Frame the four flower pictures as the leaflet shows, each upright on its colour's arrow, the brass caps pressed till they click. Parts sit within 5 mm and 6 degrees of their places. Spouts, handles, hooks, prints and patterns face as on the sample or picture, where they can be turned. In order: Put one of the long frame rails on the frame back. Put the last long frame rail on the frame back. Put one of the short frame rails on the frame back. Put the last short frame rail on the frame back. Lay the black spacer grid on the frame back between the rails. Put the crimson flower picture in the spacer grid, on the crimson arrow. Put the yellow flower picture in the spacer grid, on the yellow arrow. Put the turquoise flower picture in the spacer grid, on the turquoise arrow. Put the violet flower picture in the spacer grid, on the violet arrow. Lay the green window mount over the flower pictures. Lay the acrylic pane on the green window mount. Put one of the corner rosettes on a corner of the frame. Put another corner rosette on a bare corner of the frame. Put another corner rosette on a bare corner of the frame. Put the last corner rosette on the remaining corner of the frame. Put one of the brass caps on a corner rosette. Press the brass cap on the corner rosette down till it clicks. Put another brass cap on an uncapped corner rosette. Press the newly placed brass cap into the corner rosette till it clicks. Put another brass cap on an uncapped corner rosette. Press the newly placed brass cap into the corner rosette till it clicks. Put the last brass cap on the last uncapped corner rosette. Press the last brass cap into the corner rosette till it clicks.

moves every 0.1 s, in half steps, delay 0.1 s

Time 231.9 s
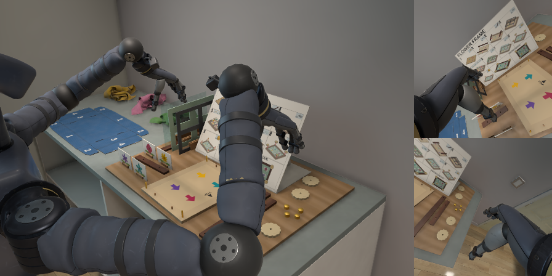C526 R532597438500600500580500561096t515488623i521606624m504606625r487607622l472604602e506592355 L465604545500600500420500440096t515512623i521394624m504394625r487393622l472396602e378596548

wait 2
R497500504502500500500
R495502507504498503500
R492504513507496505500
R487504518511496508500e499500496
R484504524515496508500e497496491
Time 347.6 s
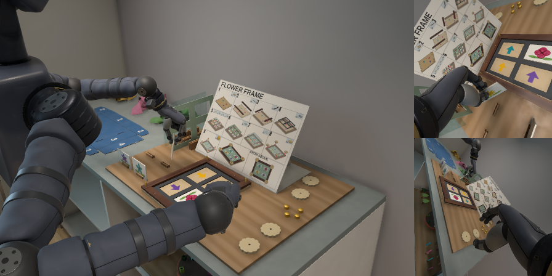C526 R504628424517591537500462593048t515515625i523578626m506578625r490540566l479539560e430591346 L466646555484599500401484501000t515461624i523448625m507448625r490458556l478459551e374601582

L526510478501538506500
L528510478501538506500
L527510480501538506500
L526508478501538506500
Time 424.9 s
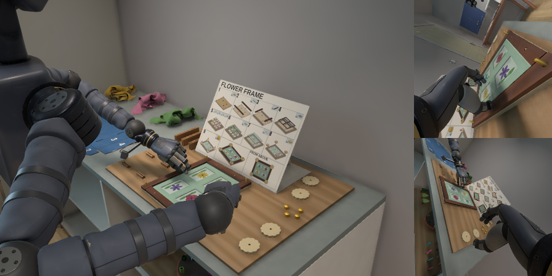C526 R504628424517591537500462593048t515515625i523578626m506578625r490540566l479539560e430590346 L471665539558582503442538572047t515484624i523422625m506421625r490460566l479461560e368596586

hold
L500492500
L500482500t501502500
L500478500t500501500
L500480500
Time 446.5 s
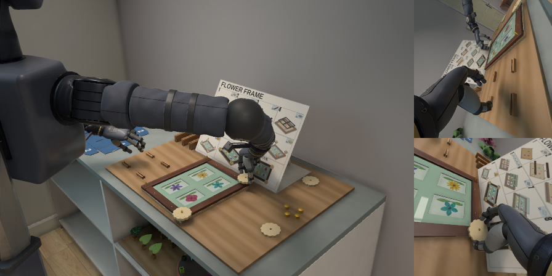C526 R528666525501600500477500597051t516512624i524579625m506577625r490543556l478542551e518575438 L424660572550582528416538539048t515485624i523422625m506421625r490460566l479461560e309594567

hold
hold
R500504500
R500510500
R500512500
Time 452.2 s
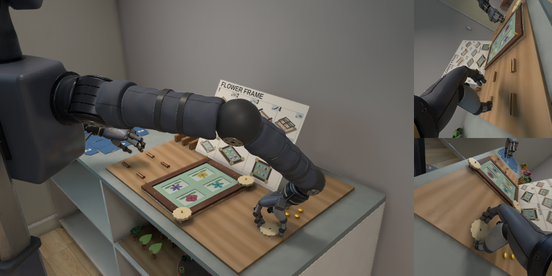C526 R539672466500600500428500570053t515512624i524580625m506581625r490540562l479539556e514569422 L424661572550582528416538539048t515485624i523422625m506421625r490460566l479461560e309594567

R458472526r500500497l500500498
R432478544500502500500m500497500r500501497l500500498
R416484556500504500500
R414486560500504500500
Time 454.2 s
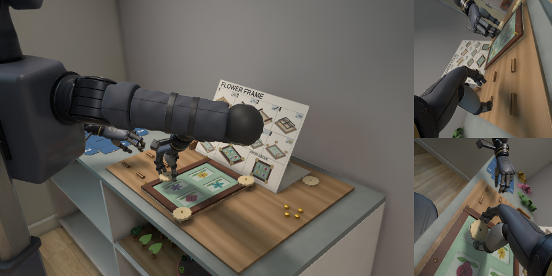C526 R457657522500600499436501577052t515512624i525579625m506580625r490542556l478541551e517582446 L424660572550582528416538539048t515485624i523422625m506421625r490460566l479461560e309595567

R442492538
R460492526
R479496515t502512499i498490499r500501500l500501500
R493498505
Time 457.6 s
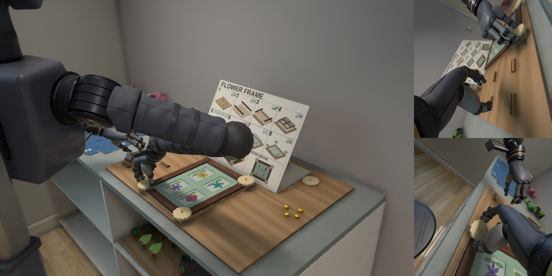C526 R441668524499600502436498577064t515507624i524587626m506586625r490542558l478541552e514596454 L424660572550582528416538539048t515485624i523422625m506421625r490460566l479461560e309594567

Ri500502500r500499504l501498505
Rm500501500l500499503
R502502498r500500502
R500492498t499498500l500500502
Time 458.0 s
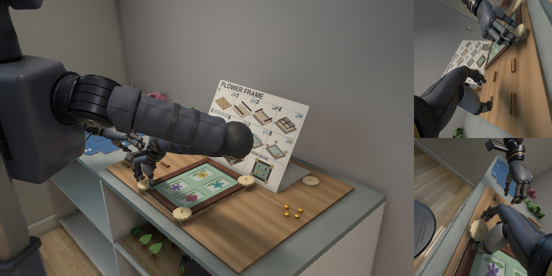C526 R441668524499600502436498577068t515504624i524588626m506587625r490541561l478539556e514596454 L424660572550582528416538539048t515485624i523422625m506421625r490460566l479461560e309594567

R505480497r500500502
R521470493500506500500t500502500r500500502
R543468484500514500500t500503500r500500502l501500502
R571476473500524500500r500500502
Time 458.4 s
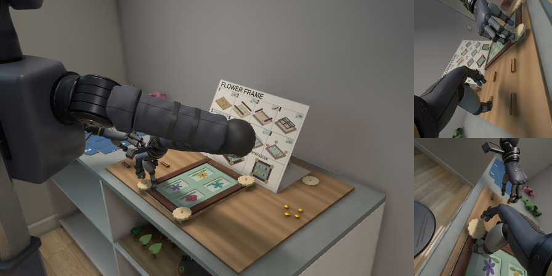C526 R445663523499600502440498580068t515504624i524588626m506587625r490541564l478539558e515591449 L424661572550582528416538539048t515485624i523422625m506421625r490460566l479461560e309594567

R593486464500532500500
R603492459500536500500r500499501
R605492462500536500500
R605494464500536500500
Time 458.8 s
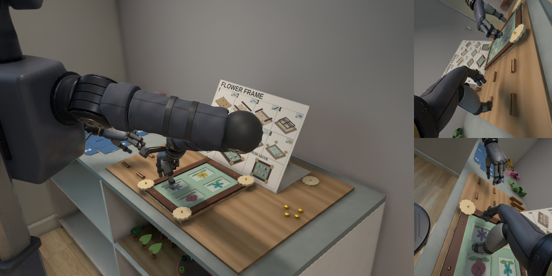C526 R466660514499600502462498592067t515505624i524588626m506587625r490540566l479539559e516577431 L424660572550582528416538539048t515485624i523422625m506421625r490460566l479461560e309594567

R604496466500536500500
R604498466498536500500
R606498466498538500500
R608498468500538500500
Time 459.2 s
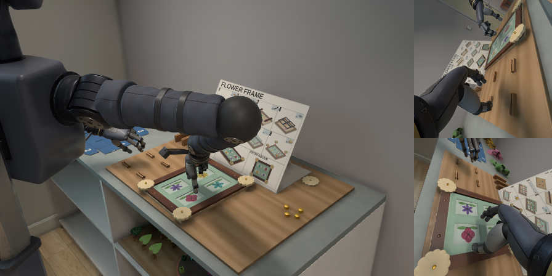C526 R489659507500600501488499599067t515505624i524588626m506587625r490540566l479539559e513565420 L424660572550582528416538539048t515485624i523422625m506421625r490460566l479461560e309594567

R606498468500538500500
R606500468498538500500e486480470
R606498468498538500500e487486478
R606498468500538498500
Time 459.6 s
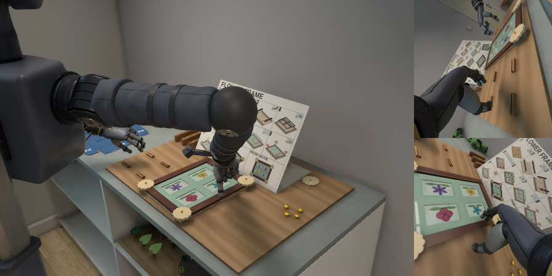C526 R511659500500600501516499599067t515505624i524588626m506587625r490540566l479539559e510560414 L424660572550582528416538539048t515485624i523422625m506421625r490460566l479461560e309594567

R606500468500538498500
R605498478500536500500
R599500485498534500500
R593504498498532500500
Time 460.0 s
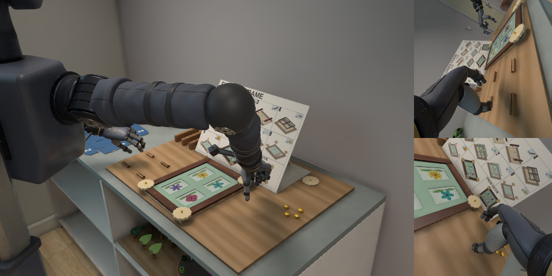C526 R533659494500600501542499591067t515505624i524588626m506587625r490540566l479539559e510558414 L424660572550582528416538539048t515485624i523422625m506421625r490460566l479461560e309594567

R589504512500528498500
R583506527500522498500
R577508538500520500500
R573510550500516500500
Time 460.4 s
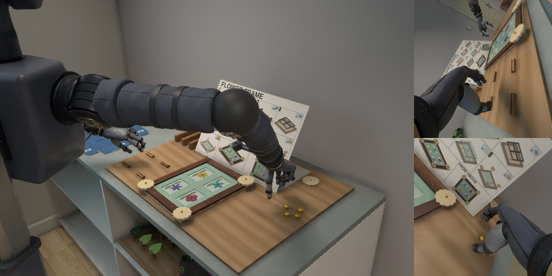C526 R551661499500600501558500582067t515505624i524588626m506587625r490540566l479539559e513565420 L424660572550582528416538539048t515485624i523422625m506421625r490460566l479461560e309594567

R570512557498514498500
R567512563498514498500
R567512565500514498500
R567512563500512498500
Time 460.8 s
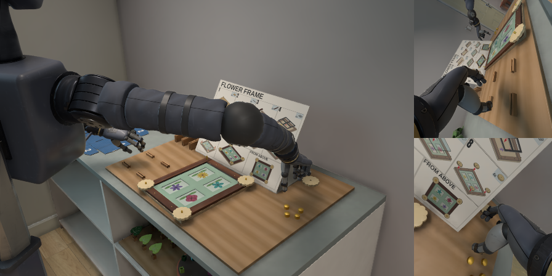C526 R566664512500600500566500575067t515505624i524588626m506587625r490540566l479539559e516576432 L424660572550582528416538539048t515485624i523422625m506421625r490460566l479461560e309594567

R569512563500512498500
R567512561500512498500
R560512556500512498500e498538593
R544508543500510498500e495526574
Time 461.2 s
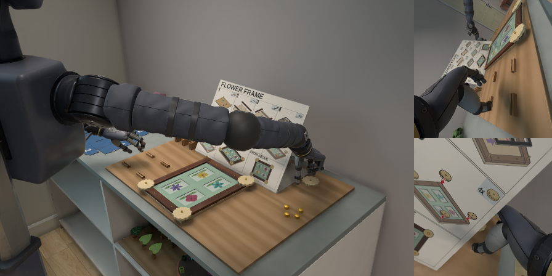C526 R581667526500600500573500568067t515505624i524588626m506587625r490540566l479539559e517587450 L424660572550582528416538539048t515485624i523422625m506421625r490460566l479461560e309594567

R530502529500506498500
R515502510
R506498503
hold
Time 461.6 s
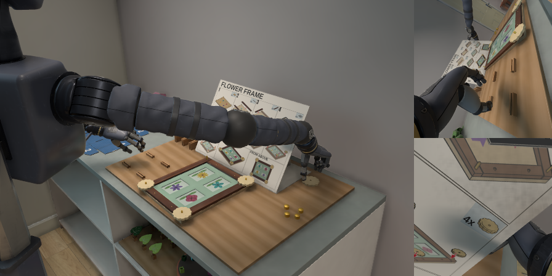C526 R584667528500600500574500567067t515505624i524588626m506587625r490540566l479539559e516589457 L424660572550582528416538539048t515485624i523422625m506421625r490460566l479461560e309595567

hold
R500514502
R500528502498498500500
R500530502
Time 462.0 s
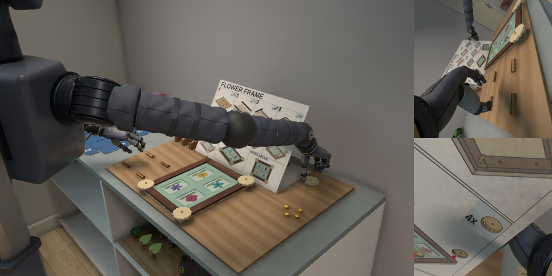C526 R584670529500600500574500568067t515505624i524588626m506587625r490540566l479539559e515591459 L424660572550582528416538539048t515485624i523422625m506421625r490460566l479461560e309595567

R500524500
R500516500
R500510500
hold
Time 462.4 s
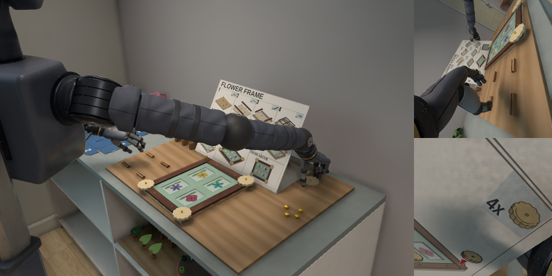C526 R584673529500600500574500568067t515505624i524587626m506587625r490540566l479539559e514593461 L424660572550582528416538539048t515485624i523422625m506421625r490460566l479461560e309595567

hold
Rt500504500i500496500m500496501
Rt500505500m500495500
Rt500505500i500496500
Rt500505500i500495500m500495500
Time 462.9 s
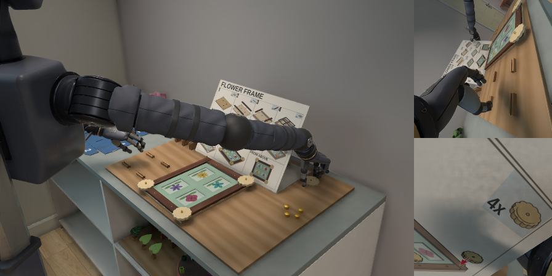C526 R584673529501600500574500568061t515508624i524584626m506584625r490540566l479539559e514593461 L424660572550582528416538539048t515485624i523422625m506421625r490460566l479461560e309595567

Rm500495500
Rt500505500m500495500
Rt500505500i500495500m500495500
Rt501500500m500501500
Ri500495500m500501500
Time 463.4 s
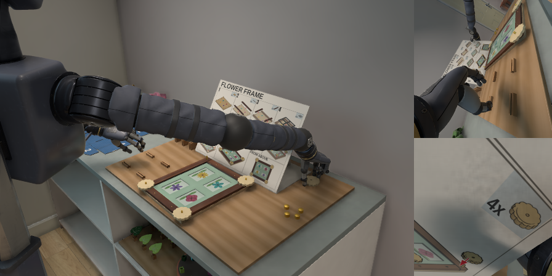C526 R584673529501600500574500568055t515510624i524580626m506581625r490540566l479539559e514593461 L424660572550582528416538539048t515485624i523422625m506421625r490460566l479461560e309595567

Ri500495500
hold
Ri500494500
Rt500501500
hold
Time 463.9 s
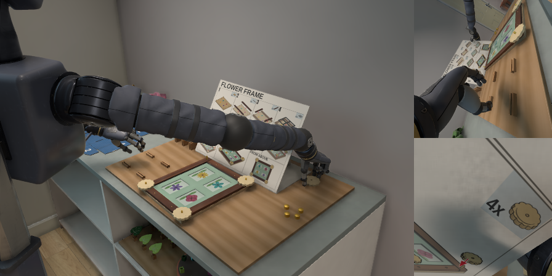C526 R584673529501600500574499568055t516510624i524579626m506581625r490540566l479539559e514593461 L424660572550582528416538539048t515485624i523422625m506421625r490460566l479461560e309595567

Ri499493499
hold
Rt500502500i499498499m500499500
Rt500507500i500498500m500497500r500500499l500500499
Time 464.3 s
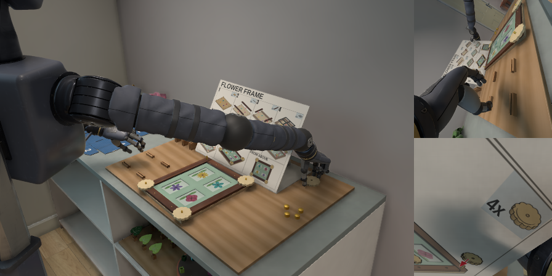C526 R584673529501600500574499568054t515510624i524577626m506582625r490540566l479539559e514593461 L424660572550582528416538539048t515485624i523422625m506421625r490460566l479461560e309595567

Rt500511499i500495499m500495499r500500497l500500497
Rt500513499i499494499m500494499
Ri499493499r500500497l501501497
R500496500t500512499i499492499m500495499r500500497
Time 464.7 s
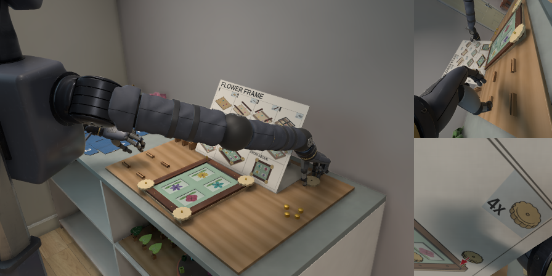C526 R584673529500600500574500568051t515512624i524577625m506580625r490540563l478539557e514593461 L424660572550582528416538539048t515485624i523422625m506421625r490460566l479461560e309595567

R498488498l501501498
R492474487500498500500t501512499r500500497l500500498
R478464474500494500500
R457462451500490500500r500501497l500500498
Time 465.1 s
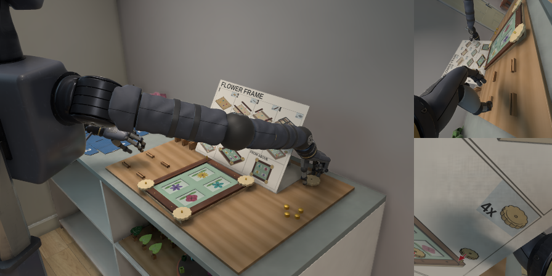C526 R582669526500600500572500569051t515512624i524577625m506580625r490540559l479540554e516589454 L424661572550582528416538539048t515485624i523422625m506421625r490460566l479461560e309594567

R440466432500486500500
R431468421500484500500
R429470422500482502500r500501499l500501499
R427472432500480502500
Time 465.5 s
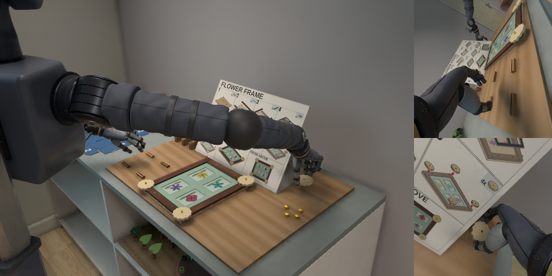C526 R570663513501600500565499576051t515512624i524577625m506580625r490541557l479541552e516576432 L424660572550582528416538539048t515485624i523422625m506421625r490460566l479461560e309594567

R429474447500480502500
R430478467500480502500t502513499r499501499
R429482487500480502500
R429486511500478502500
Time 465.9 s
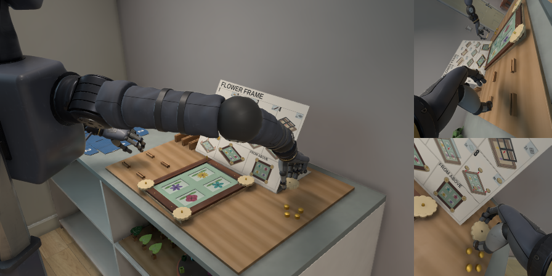C526 R555657504501600500554500584051t515512624i524577625m506580625r490542556l478541551e514566421 L424660572550582528416538539048t515485624i523422625m506421625r490460566l479461560e309594567

R430492532500476502500
R431496556500476500500
R432500573500476500500
R433500583500474502500
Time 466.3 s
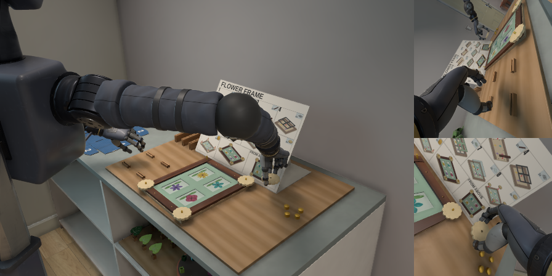C526 R541656512501600500539500592051t515512624i524577625m506580625r489542556l478542551e514568424 L424660572550582528416538539048t515485624i523422625m506421625r490460566l479461560e309595567

R432500585500474502500
R432500587502476500500
R432502585502476500500e509538558
R432500585500474500500e508534568
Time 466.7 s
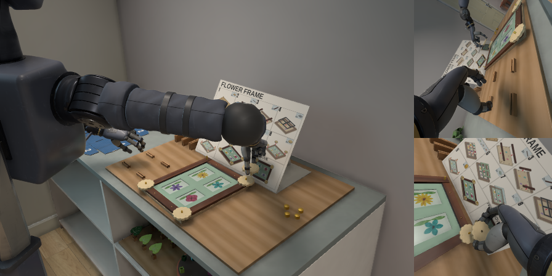C526 R526656530500600500521500598051t515512624i524577625m506580625r489542556l478542551e517577435 L424660572550582528416538539048t515485624i523422625m506421625r490460566l479461560e309595567

R432498585500474500500
R430500584500474500500
R434500585502476500500
R438500586502476500500
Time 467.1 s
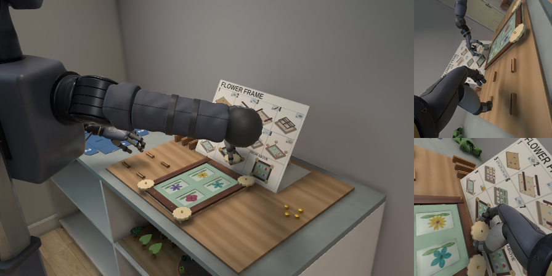C526 R512656548500600500502500600051t515512624i524577625m506580625r489542556l478542551e517585450 L424661572550582528416538539048t515485624i523422625m506421625r490460566l479461560e309594567

R443498582500476500500
R458494573500480500500
R477494557500486500500
R491496531
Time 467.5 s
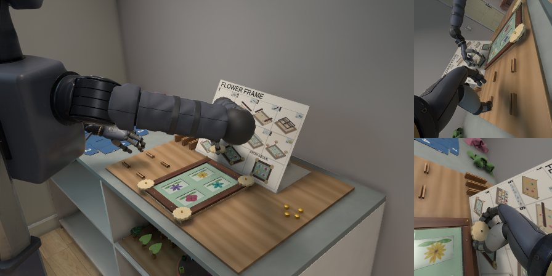C526 R502655565500600500486500599051t515512624i524577625m506580625r489542556l478542551e514590465 L424661572550582528416538539048t515485624i523422625m506421625r490460566l479461560e309594567

hold
hold
hold
hold
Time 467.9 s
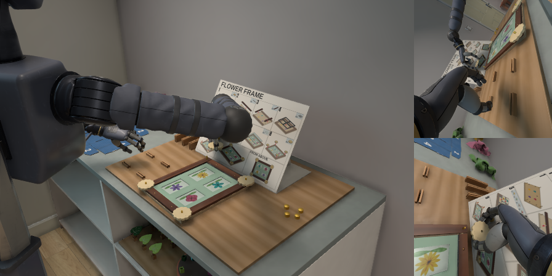C526 R501655567500600500484500599051t515512624i524577625m506580625r489542556l478542551e514590466 L424660572550582528416538539048t515485624i523422625m506421625r490460566l479461560e309594567

hold
R494504499
R488510498
R476518498500502500500
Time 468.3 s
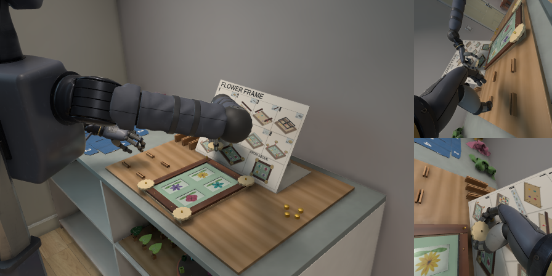C526 R500656567500600500484500599051t515512624i524577625m506580625r489542556l478542551e514591466 L424660572550582528416538539048t515485624i523422625m506421625r490460566l479461560e309594567

R468526497500504500500
R464530496
R468530497500502500500
R482522499500502500500
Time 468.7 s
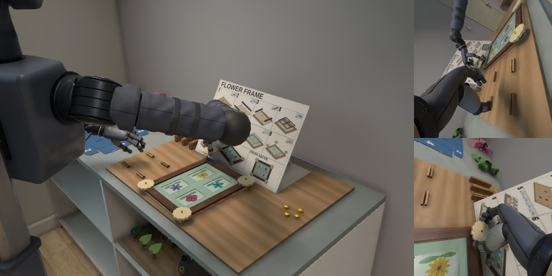C526 R494661567500600500486500599051t515512624i524577625m506580625r489542556l478542551e513594467 L424660572550582528416538539048t515485624i523422625m506421625r490460566l479461560e309594567

R494518499
R500512500
R500510500e499498504
R500508500
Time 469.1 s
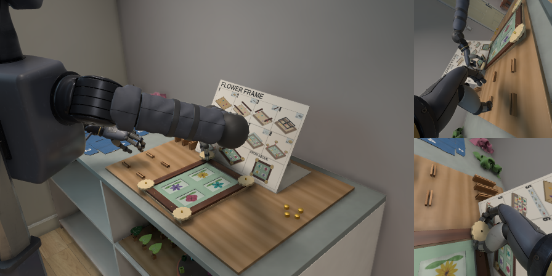C526 R492665567500600500487500599051t515512624i524577625m506580625r489542556l478542551e512595468 L424660572550582528416538539048t515485624i523422625m506421625r490460566l479461560e309594567

hold
R500502500
hold
hold
R500504500
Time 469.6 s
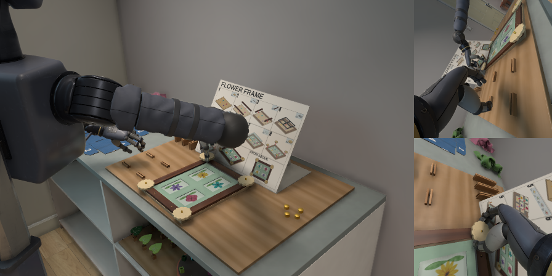C526 R492666567500600500487500599051t516512624i524577625m506580625r489542556l478542551e512595468 L424661572550582528416538539048t515485624i523422625m506421625r490460566l479461560e309594567

R500510500
R500514500
R500512500t500509500i500495500m500496500
Rt500503500i500498500m500499500
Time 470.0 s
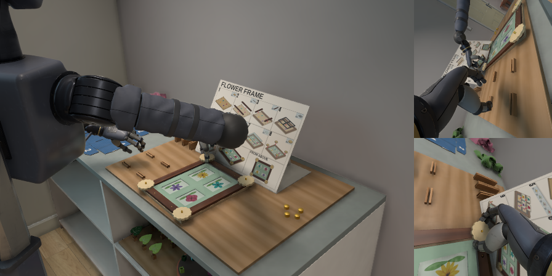C526 R492668567500600500487500599051t516512624i524577625m506579625r489542556l478542551e511596468 L424660572550582528416538539048t515485624i523422625m506421625r490460566l479461560e309594567

Rt500499500i500501500m500501500
Rt500498500i500502500m500502500
Rt500497500i500503500m500503500
Rt500496500i500504500m500505500
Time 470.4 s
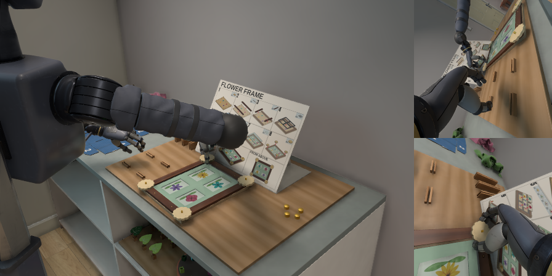C526 R492668567500600500487500599056t515509624i524580625m506582625r489542556l478542551e511596468 L424660572550582528416538539048t515485624i523422625m506421625r490460566l479461560e309594567

Rt500494500i500508500m500506500r500500503l500499502
Rt500494500r500499504l501498505
Rt500495500r500498507
R500502500i499502500l500500502
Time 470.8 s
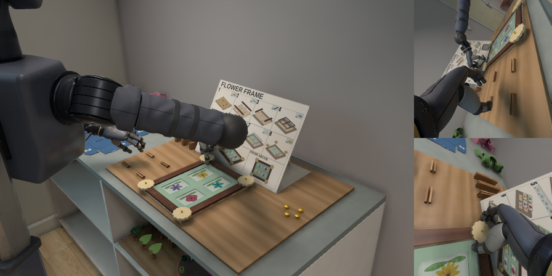C526 R492668567500600500487500599068t515504625i524587626m506587625r490540562l479540556e511596468 L424660572550582528416538539048t515485624i523422625m506421625r490460566l479461560e309594567

R500500500t499498500r500499505l500500502
R500492498r500500502
R503480496t500503500i500496500m500496500r500500502l501499503
R508460487t500511500i500489500m500488500
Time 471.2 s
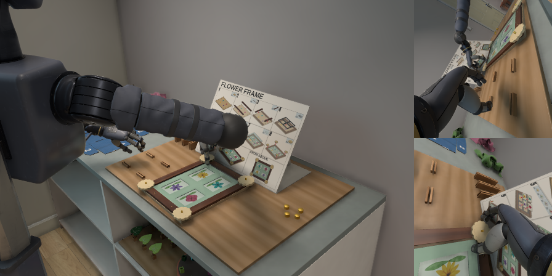C526 R493667566500600500487500599068t515503625i523587626m506587625r490540565l478539558e512595468 L424661572550582528416538539048t515485624i523422625m506421625r490460566l479461560e309594567

R516450474t500511500i500489500m500488500
R534458451500494500500t500511500i500488500m500488500
R551474431500490500500t500510500i500489500m500490500
R565490421500486500500t500510500i500494500m500495500
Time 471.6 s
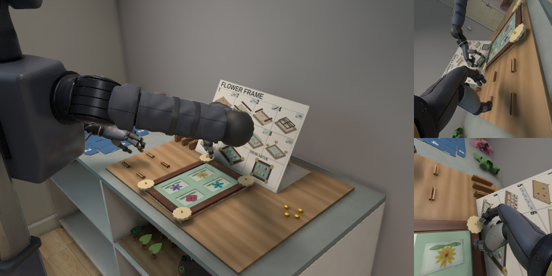C526 R499658557501600500484500599038t515517625i523571626m506571625r490540566l479539559e516589457 L424661572550582528416538539048t515485624i523422625m506421625r490460566l479461560e309594567

R569500420500482502500t500503500m500499500
R571506420500480502500t500504499i500496499m500496499r500500499
R571508420500482500500t500503500i500498500m500498500r501500500
R571508422500482500500t500503500i500499500m500499500
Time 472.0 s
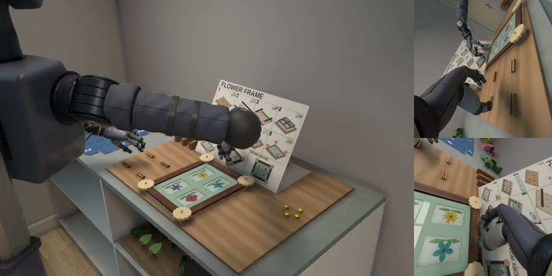C526 R514659540500600500471500596028t515523624i523566625m506567625r490540566l479539559e517583443 L424660572550582528416538539048t515485624i523422625m506421625r490460566l479461560e309594567

R569508420500480500500t500506499i500498500m500498500r500500498l500500499
R569508420500480500500t500502500i500499500m500499500r499500500l500501500
R571508422500480500500i500501500m500501500l500500501
R571508422500480500500r500500501
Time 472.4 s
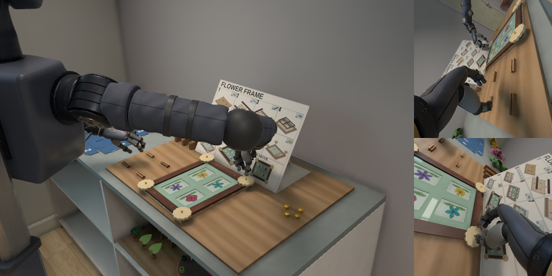C526 R529661523500600500458500591024t515527624i523566625m506566625r490540566l479539559e516580435 L424660572550582528416538539048t515485624i523422625m506421625r490460566l479461560e309594567

R569506420500480500500
R569506420500482498500
R571508420500482498500
R568512424498480500500
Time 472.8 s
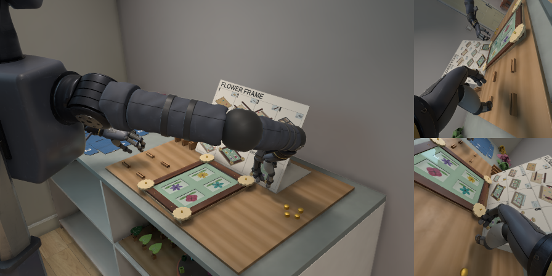C526 R544662505500600501446500584026t515526624i523567625m506567625r490540566l479539560e516579432 L424660572550582528416538539048t515485624i523422625m506421625r490460566l479461560e309594567

R566516429498480500500e503518523
R553520445500482500500
R538522463500486500500
R519516481498492500500
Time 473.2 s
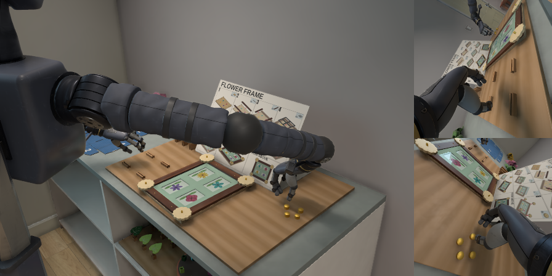C526 R555666493500600501436499576026t515526624i523567625m506567625r490540566l479539560e516584438 L424660572550582528416538539048t515485624i523422625m506421625r490460566l479461560e309595567

hold
R500500500
hold
R500502500
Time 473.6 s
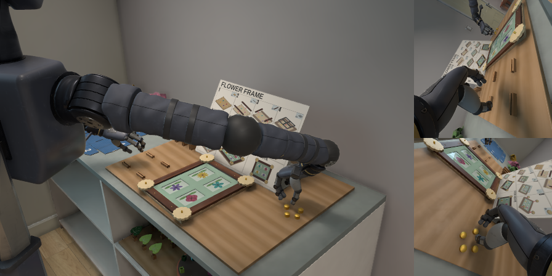C526 R556667492500600500435500576026t515526624i523567625m506567625r490540566l479539560e516585439 L424660572550582528416538539048t515485624i523422625m506421625r490460566l479461560e309595567

R500512500
R498524500
R498526500
R498522502
